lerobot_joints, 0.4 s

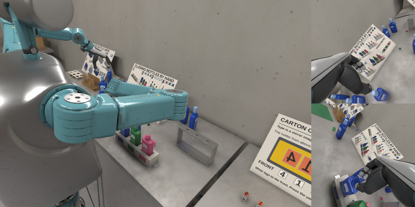R joints 83 14 -99 117 40 -77 81, 370 55 173, 0 -1 -100, 86 50 -1, 23, tips 15 28 125, 21 66 126, 4 66 125. L joints -17 109 17 112 94 -43 18, 454 382 308, 0 0 -100, -97 25 0, 48, tips 15 -15 124, 21 -78 125, 4 -78 125. Torso joints 437. Base. Camera -94 -613 708, 62 60 -50, 71 -70 5
{"right_j1.pos": 82.9, "right_j2.pos": 13.5, "right_j3.pos": -99.0, "right_j4.pos": 116.9, "right_j5.pos": 40.0, "right_j6.pos": -76.6, "right_j7.pos": 80.7, "right_grip.pos": 24, "right_thumb_x.pos": 14.7, "right_thumb_y.pos": 27.9, "right_thumb_z.pos": 124.6, "right_index_x.pos": 21.5, "right_index_y.pos": 65.7, "right_index_z.pos": 125.6, "right_middle_x.pos": 4.1, "right_middle_y.pos": 65.6, "right_middle_z.pos": 125.2, "left_j1.pos": -17.4, "left_j2.pos": 108.9, "left_j3.pos": 16.5, "left_j4.pos": 112.3, "left_j5.pos": 94.4, "left_j6.pos": -43.3, "left_j7.pos": 17.6, "left_grip.pos": 50, "left_thumb_x.pos": 14.9, "left_thumb_y.pos": -15.3, "left_thumb_z.pos": 124.3, "left_index_x.pos": 21.1, "left_index_y.pos": -78.0, "left_index_z.pos": 125.4, "left_middle_x.pos": 4.3, "left_middle_y.pos": -78.1, "left_middle_z.pos": 125.0, "t1.pos": 437.3, "forward.pos": 0.0, "left.pos": 0.0, "turn_left.pos": 0.0}

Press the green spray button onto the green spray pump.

{"right_j1.pos": 87.3, "right_j2.pos": 16.7, "right_j3.pos": -95.7, "right_j4.pos": 120.7, "right_j5.pos": 45.7, "right_j6.pos": -78.2, "right_j7.pos": 79.7, "right_grip.pos": 49, "right_thumb_x.pos": 14.7, "right_thumb_y.pos": 15.3, "right_thumb_z.pos": 124.6, "right_index_x.pos": 21.5, "right_index_y.pos": 78.2, "right_index_z.pos": 125.6, "right_middle_x.pos": 4.1, "right_middle_y.pos": 78.3, "right_middle_z.pos": 125.2, "left_j1.pos": -4.4, "left_j2.pos": 97.2, "left_j3.pos": 5.8, "left_j4.pos": 120.8, "left_j5.pos": 81.0, "left_j6.pos": -50.0, "left_j7.pos": 29.5, "left_grip.pos": 37, "left_thumb_x.pos": 15.0, "left_thumb_y.pos": -20.5, "left_thumb_z.pos": 124.3, "left_index_x.pos": 21.1, "left_index_y.pos": -71.2, "left_index_z.pos": 125.5, "left_middle_x.pos": 4.3, "left_middle_y.pos": -72.5, "left_middle_z.pos": 125.0, "t1.pos": 437.5, "forward.pos": 0.0, "left.pos": 0.0, "turn_left.pos": 0.0}
